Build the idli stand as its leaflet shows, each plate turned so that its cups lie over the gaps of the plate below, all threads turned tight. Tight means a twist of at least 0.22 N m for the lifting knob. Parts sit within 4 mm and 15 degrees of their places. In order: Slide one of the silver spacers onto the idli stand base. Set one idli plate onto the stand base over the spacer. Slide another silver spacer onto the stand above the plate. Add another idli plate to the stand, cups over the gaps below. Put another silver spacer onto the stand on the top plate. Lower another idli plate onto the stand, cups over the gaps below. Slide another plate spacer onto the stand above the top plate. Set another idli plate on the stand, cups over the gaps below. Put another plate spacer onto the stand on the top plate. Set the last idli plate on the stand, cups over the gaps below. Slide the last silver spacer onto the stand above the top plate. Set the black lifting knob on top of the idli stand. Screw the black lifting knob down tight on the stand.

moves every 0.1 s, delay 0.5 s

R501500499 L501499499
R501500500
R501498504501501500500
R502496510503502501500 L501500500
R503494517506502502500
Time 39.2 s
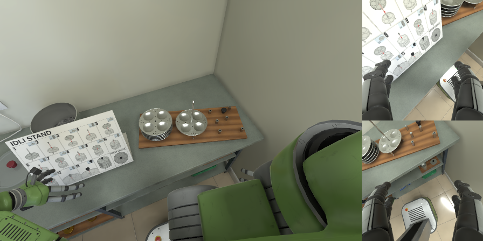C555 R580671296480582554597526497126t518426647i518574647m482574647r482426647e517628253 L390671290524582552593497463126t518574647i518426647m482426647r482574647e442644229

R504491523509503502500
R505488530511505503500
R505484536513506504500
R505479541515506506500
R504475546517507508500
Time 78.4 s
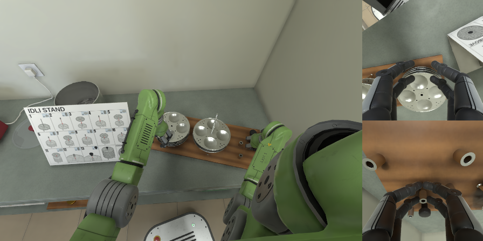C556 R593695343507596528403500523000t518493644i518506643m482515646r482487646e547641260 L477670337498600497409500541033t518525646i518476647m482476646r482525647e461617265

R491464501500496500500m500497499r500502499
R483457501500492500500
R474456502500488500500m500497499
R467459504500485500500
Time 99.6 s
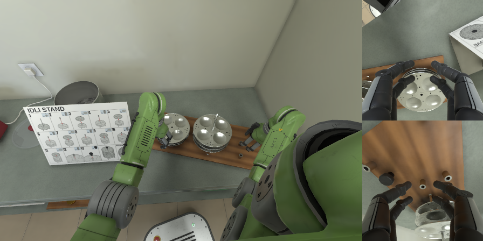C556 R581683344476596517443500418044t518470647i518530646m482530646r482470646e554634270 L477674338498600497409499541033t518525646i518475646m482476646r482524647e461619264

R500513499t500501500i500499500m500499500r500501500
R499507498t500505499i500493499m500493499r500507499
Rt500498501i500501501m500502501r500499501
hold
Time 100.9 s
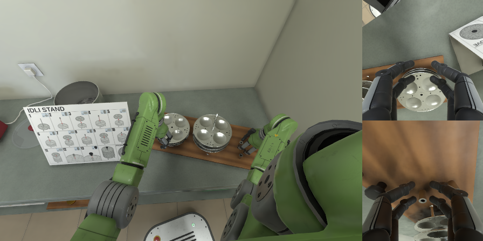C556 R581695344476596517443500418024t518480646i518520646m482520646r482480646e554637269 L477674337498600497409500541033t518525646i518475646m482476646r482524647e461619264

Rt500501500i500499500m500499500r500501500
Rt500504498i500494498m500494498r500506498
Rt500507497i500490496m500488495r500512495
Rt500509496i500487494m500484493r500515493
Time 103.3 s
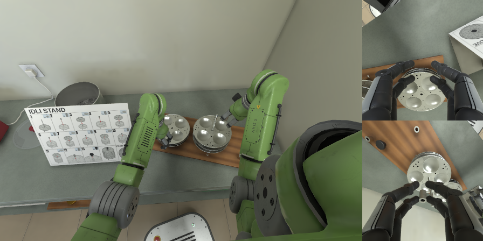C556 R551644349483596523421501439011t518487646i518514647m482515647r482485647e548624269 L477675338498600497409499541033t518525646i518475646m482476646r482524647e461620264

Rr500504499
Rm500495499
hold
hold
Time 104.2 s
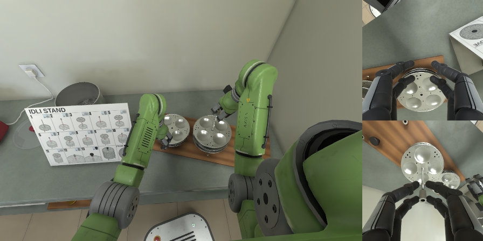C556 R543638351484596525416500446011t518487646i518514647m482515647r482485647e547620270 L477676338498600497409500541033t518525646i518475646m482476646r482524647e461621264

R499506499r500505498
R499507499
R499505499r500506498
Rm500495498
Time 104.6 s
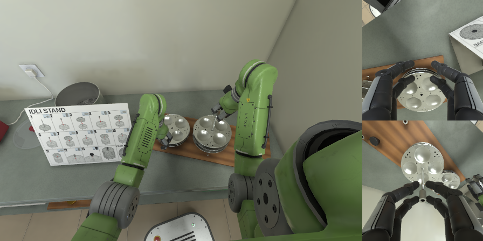C556 R543638351484596525416500446011t518487646i518514647m482514647r482485647e547620270 L477676337498600497409500541033t518525646i518475646m482476646r482524647e461621264

R500501498
hold
hold
R499499499
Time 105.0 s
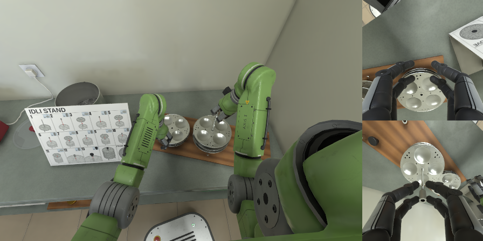C556 R542641351484596525416500446011t518487646i518514647m482514647r482485646e547621270 L477676337498600497409500541033t518525646i518475646m482476646r482524647e461621264

Rm500494498
R499500499
R499504499
R499510499
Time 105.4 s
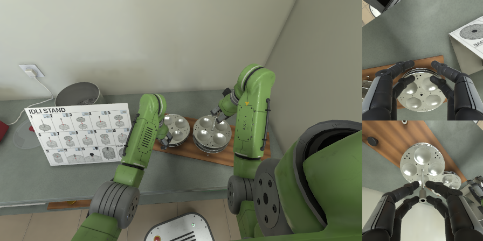C556 R542641351484596525416500445011t518487646i518514647m482514647r482485646e546622270 L477676338498600497409500541033t518525646i518475646m482476646r482524647e461621264

R500515498r500507499
R500519498
R500527499r500507498e499510490 Le500501501
R499536499
R499541498
R499540499
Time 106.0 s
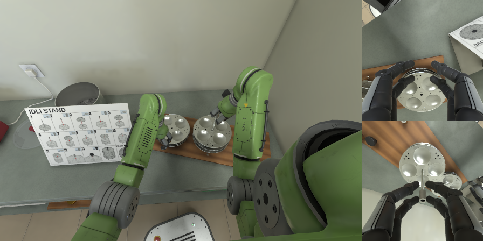C556 R542644351484596525416500445011t518487646i518514647m482514647r482485646e546624270 L477676338498600497409500541033t518525646i518475646m482476646r482524647e461621264

R500533499
R500525499
R500517498m500493498
R499512498
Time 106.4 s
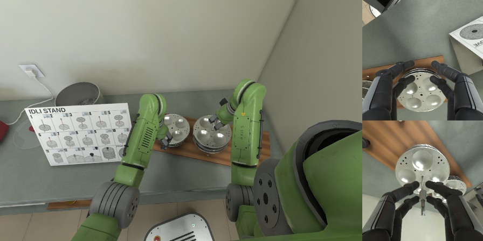C556 R542657351484596524416500445011t518487646i518514647m482515647r482486647e546628266 L477676337498600497409500541033t518525646i518475646m482476646r482524647e461621264

R499507498r500507497
hold
hold
hold
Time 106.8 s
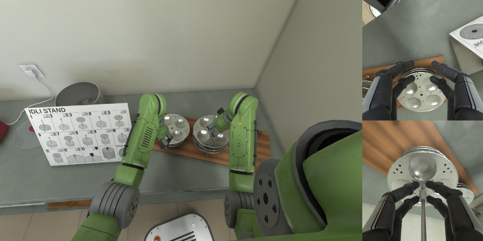C556 R542671351484596524416500445011t518487646i518514647m482515647r482486647e546634262 L477676337498600497409500541033t518525646i518475646m482476646r482524647e461621264

R500498499t500494500i500506500m500498498r500501497 Lt500499500i500501500m500501500r500498500
R500497499t500491500i500508500m500502498r500497497 Lt500492498i500511497m500511497r500488497
R500496499t500493500m500504498r500495498 Lt500498500i500501500m500502500r500498500
R500494498m500505499r500495499 Lt500494499i500508498m500509498r500491498
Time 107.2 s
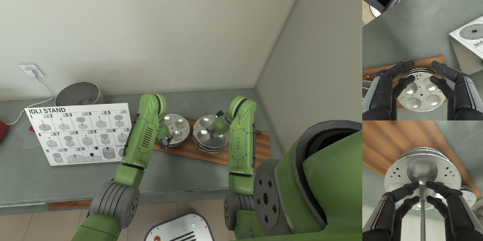C556 R542673351484596525416500446011t518487646i518514647m482515647r482486647e546635262 L477676338498600497409500541033t518525646i518475646m482476646r482524647e461621264

R501486496m500505501r500495502 Lt500502501i500497501m500496501r500504501
R501477495500499499500 Li500498501m500497501
R498475499500493498500
R494479504500487497500m500501501r500499501 Li500498501
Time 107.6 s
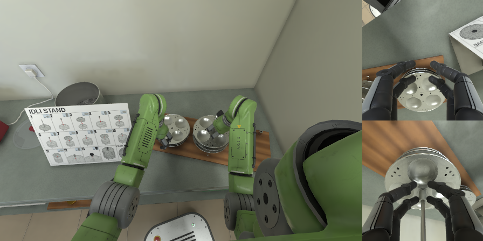C556 R542672351484596525416500446024t518480647i518519647m482516645r482484645e546635262 L477676338498600497409500541024t518520646i518480645m482481645r482519646e461621264

R490488510500483497500
R487495513500481497500
R486499514500481496500
R487499514501481496500
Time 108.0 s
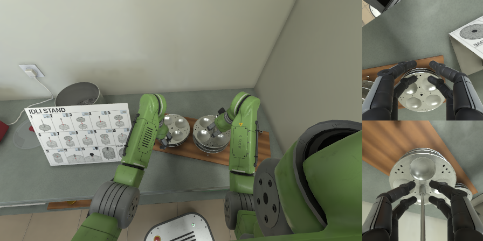C556 R543665350484596524418501443028t518478647i518522647m482521646r482478646e546632263 L477676338498600497409500541026t518521646i518479646m482479646r482521646e461621264

R487499514501481496500
R487499513501480497500
R486499513500480497500
R486499513501481496500
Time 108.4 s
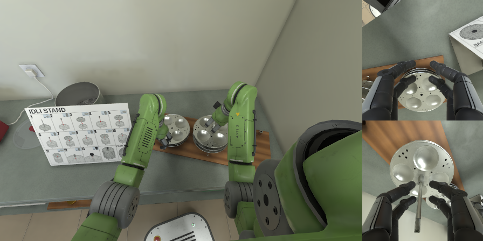C556 R538662355483597520436504424028t518478647i518522647m482522647r482478647e546629270 L477676338498600497409500541027t518522646i518478646m482479646r482521646e461621264

R486499514501481496500
R487500513501481496500
R487500513501481497500
R487501513501481497500
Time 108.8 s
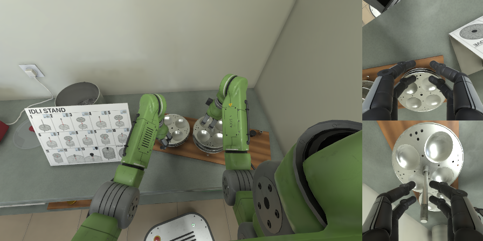C556 R533662360483597516457507410028t518478647i518522647m482522647r482478647e545627276 L477676337498600497409499541027t518522646i518478646m482479646r482521646e461621264

R486502514501481496500
R486503514501481496500
R486503513501481496500
R487503513501481496500
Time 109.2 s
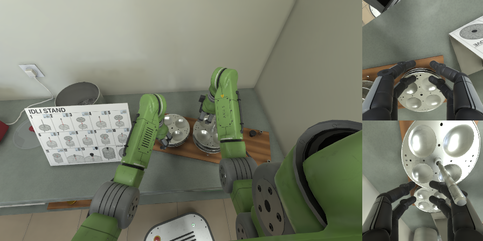C556 R527662367484598511487509401028t518478647i518522647m482522647r482478647e543623286 L477676337498600497409499541027t518522646i518478646m482479646r482521646e461621264

R487504513501481496500
R486505514501481497500
R486506513501481497500
R486507513501481496500
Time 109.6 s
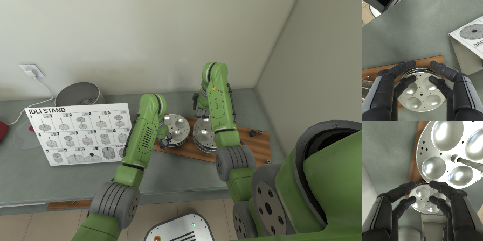C556 R523664372487599508511510401028t518478647i518522647m482522647r482478647e541621292 L477676337498600497409499541027t518522646i518478646m482479646r482521646e461621264

R487507513501481496500
R486507513501481497500
R486507513501481497500
R487507513501481496500
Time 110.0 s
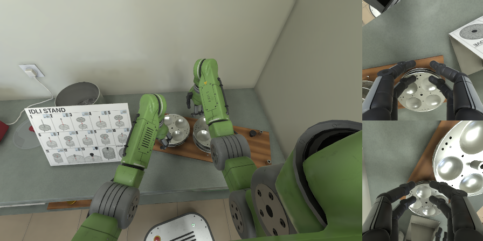C556 R517666379490599505541509409028t518478647i518522647m482522647r482478647e537617300 L477676337498600497409499541027t518522646i518478646m482479646r482521646e461621264

R487507513501481496500
R486507513501481497500
R486507513501481497500
R487507512501482497500
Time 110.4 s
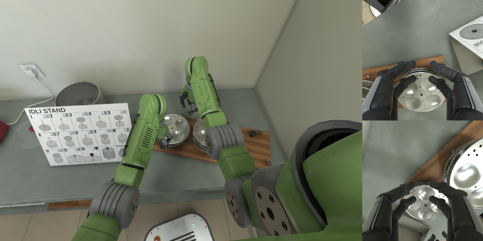C556 R511670384494600503565506424028t518478647i518522647m482522647r482478647e533613307 L477676337498600497409499541027t518522646i518478646m482479646r482521646e461621264

R490505509501486497500
R493503506501490498500
hold
R499500499501498500500
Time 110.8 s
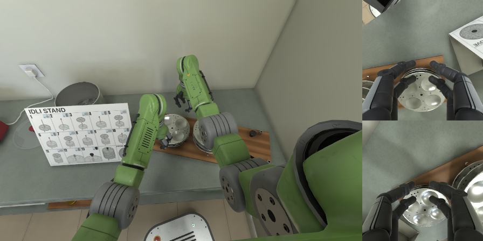C556 R506673390498600502581503442028t518478647i518522647m482522647r482478647e529610313 L477676337498600497409499541027t518522646i518478646m482479646r482521646e461621264

R500499499
hold
hold
hold
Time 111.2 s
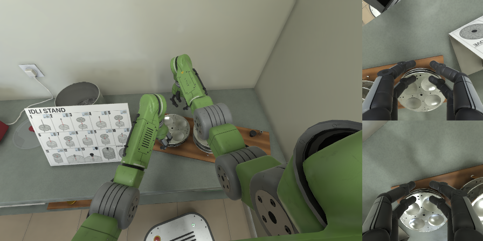C556 R503676394502600502591500458028t518478647i518522647m482522647r482478647e525606318 L477676337498600497409500541027t518522646i518478646m482479646r482521646e462621263

hold
R500508498 L500508499
R500518498 L500518499
R500526497 L501527500
R499528497 L501529501
R499525497 L501525500500500499500
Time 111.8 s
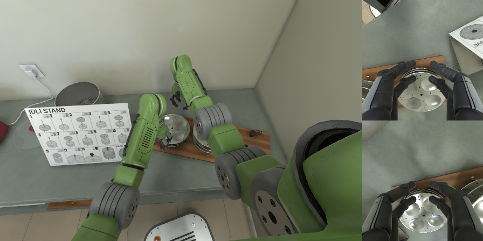C556 R503676394501600503591500459028t518478647i518522647m482522647r482478647e525606318 L477676337498600497409500541027t518522646i518478646m482479646r482521646e461621263

R499519497 L500519500
R499509496 L500510501
R498503494 L501503502
R498499493 L502498503
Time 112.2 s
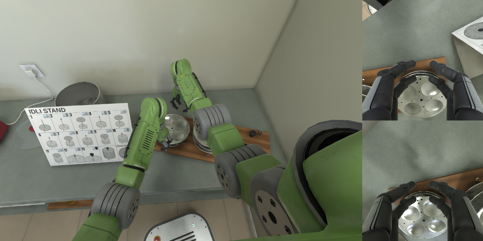C556 R503682394502600503591500459028t518478647i518522647m482522647r482478647e525608319 L477682337498600497409499541027t518522646i518478646m482479646r482521646e461624264

R498498494 L502499503
R498499495 L502499502
R498499496 L501499502
hold
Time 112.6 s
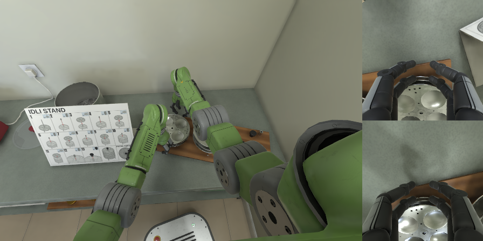C556 R502691393502600503591500459028t518478647i518522647m482522647r482478647e525611318 L478691338499600496409500541027t518522646i518478646m482479646r482521646e462626265

L500498501
R499497496r500501500 L500495501
R499494496 L500493501
R499491497 L500490500
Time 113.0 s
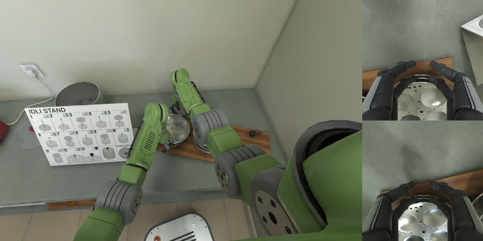C556 R502691391502600504591500459028t518478647i518522647m482522647r482478647e525612317 L478691340499600497409500541027t518522646i518478646m482478646r482522646e462625266

R499490497m500500499 L501488500
hold
R499497496
Rr500502499
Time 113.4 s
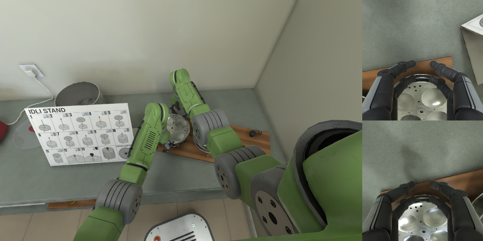C556 R502690391502600504591500459028t518478647i518522647m482522647r482477647e525612317 L478691340499600496409500541027t518522646i518478646m482478647r482522646e462625266

L500497501
R499497497m500499500 L499495501r500499500
R500487496500501500500 L499485501501501500500
R501475495500503500500 L498473501501503500500
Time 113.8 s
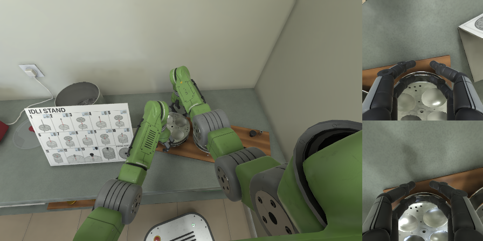C556 R502687391501600504591500459028t518478647i518522647m482522646r482478647e525611316 L479688340499600497409500541027t518522646i518478646m482478647r482522646e462625266

R503462494500505500500 L496460502500505500500
R504453494499506500500m500498500r500501500 L494451503500506500500
R505448493499507500500 L494447504500507500500m500501500r500499500
R506448493499508500500 L494447504500508500500
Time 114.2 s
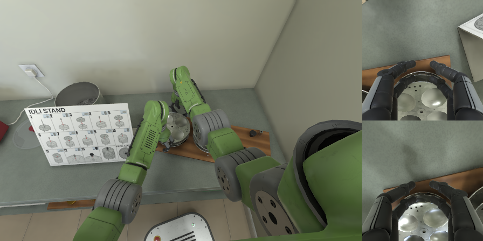C556 R502686391502600504591500459028t518478647i518522647m482523646r482478646e525611315 L478687340499600496409500541027t518522646i518478646m482478647r482522647e462624266

R509449492499509500500m500498500 L496447504500509500500m500502500
R514450490498510500500 L500448504500510500500
R520456487498511500500 L505454503500510500500
R525464486499511500500 L511462501500511500500
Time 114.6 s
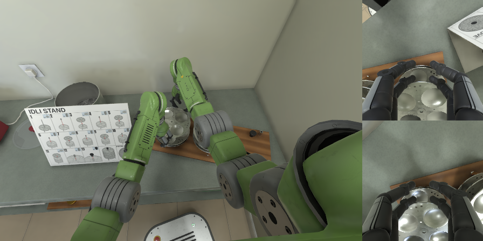C556 R503670390502600504588501452028t518478647i518522647m482523647r482478647e527608313 L477671341499600497412500548027t518522646i518478646m482477647r482522647e462617268

R530473484499511500500r500502499 L516471501500511501500m500502499r500498500
R533480483499511500500 L520478501500511500500
R536487482498512500500 L523485500500512500500
R538492482498512500500 L526490500500512500500m500503499
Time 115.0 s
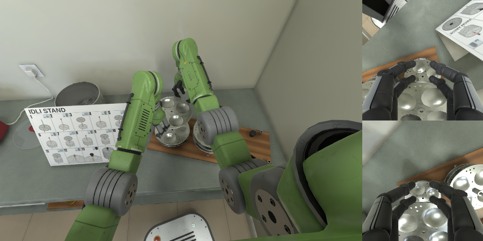C556 R508653388502600504582501443028t518478647i518522647m482522647r482478647e529602312 L475653342498600498418500557027t518522646i518478646m482477647r482522647e462608270

R539496481499511500500 L528495500500511500500
R540498481499511500500r500503499 L530497499500511499500r500498499
R540499480499511500500 L530497499500512499500
R540499480499511500500m500498499 L531497500501512499500
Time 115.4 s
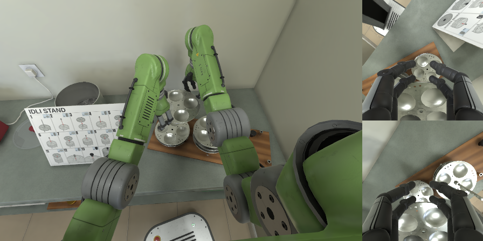C556 R520641383502600504572501431028t518478647i518522647m482522647r482477647e534599308 L481641343497600498428500569027t518522646i518478646m482477647r482522647e464599272

R539499480499512500500 L531498500501511499500
R539499480499512500500 L531498500500511499500
R538500480499511500500e513506489 L531498500500511500500m500503499
R535501481499510500500r500503500e507506495 L530500500501511500500e516489505
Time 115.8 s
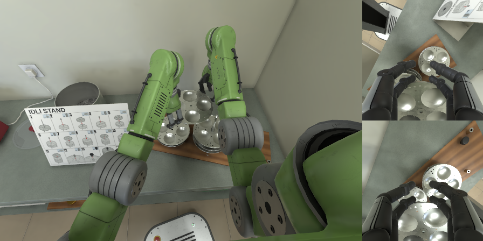C556 R536639377502600503560501420028t518478647i518522647m482522647r482477647e541600301 L491639343497600498440500580027t518522646i518478646m482477647r482522647e469596274

R526506485499508500500e508508492 L523505500501508499500
R516509489500505500500 L515508500501505499500
R506509493 L507508498
R500502497500501499500
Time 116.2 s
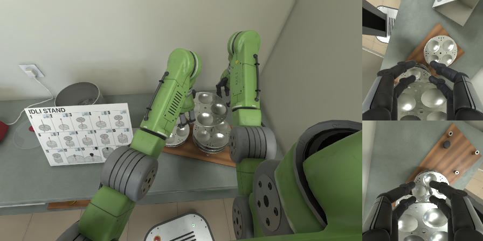C556 R556639369503600502544501410028t518478647i518522647m482522646r482478646e549601294 L505639344497600498455500589027t518522646i518478646m482478647r482522647e477594277

hold
Rr500504499
Lm500503500
hold
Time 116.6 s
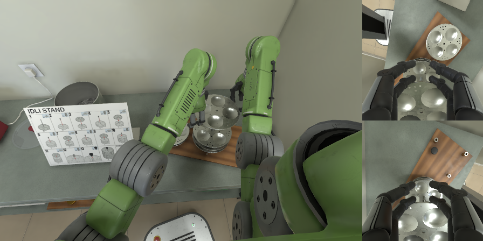C556 R565640364503600502536501407028t518478647i518522647m482522646r482478647e551603291 L512640345496600498464500593027t518522646i518478646m482478646r482522647e480592278

Rm500498500 L501499499
Rr500503499
hold
hold
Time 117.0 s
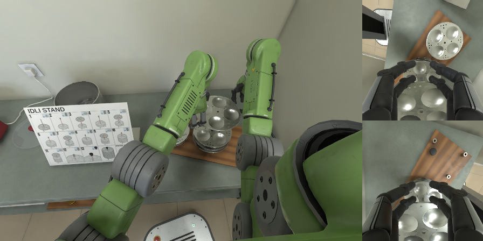C556 R566641364504600502535500406028t518478647i518522647m482522646r482478647e551604291 L513641345496600499465500594027t518522646i518478646m482478646r482522647e481593278

R496504498 L500503499
R496509498 L499508499m500503499
R496510498 L499510498
R497508499 L500507498
L501503499
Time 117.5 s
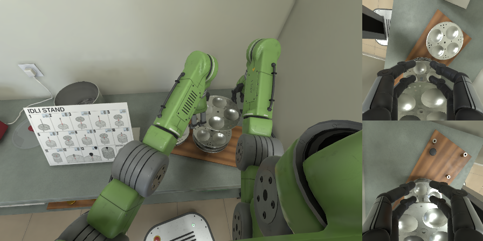C556 R566641364504600502535500406028t518478647i518522647m482522647r482478647e551604291 L513641345496600499465500594027t518522646i518478646m482478647r482522647e480593278

R497501498
hold
Lm500502499
Rm500497499
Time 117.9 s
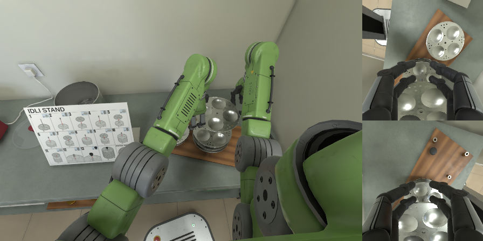C556 R566644364504600502535500406028t518478647i518522647m482522647r482478647e551606291 L513644345496600499465500594027t518522646i518478646m482478647r482522647e480595278

hold
Lr500498499
hold
R497500498 L500500498
R497506498 L500505498
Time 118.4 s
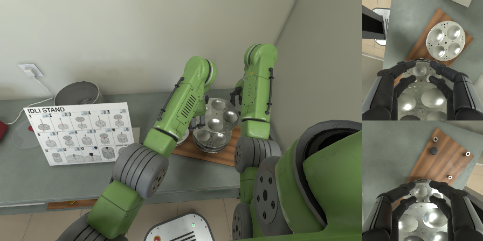C556 R566645364504600502535500406028t518478647i518522647m482522647r482478647e551607290 L513645345496600499465500594027t518522646i518478646m482478646r482522646e480596277

R497512498 L500511498
R497517498r500502499 L501516499
R497520498 L501520499
R498529498 L500528499
R498536498 L500535498r500499500
R498537498 L500536498
R498531499m500499500 L500531499m500502500
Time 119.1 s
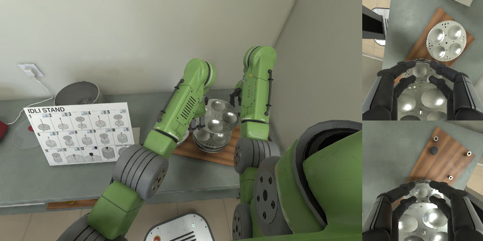C556 R566649364504600502535500406028t518478647i518522647m482522647r482478647e551610290 L513649345496600499465500594027t518522646i518478646m482478646r482522646e480598277

R497522499 L500521499
R497514498 L500513499
R498506498r500501500 L500506499
R498502498
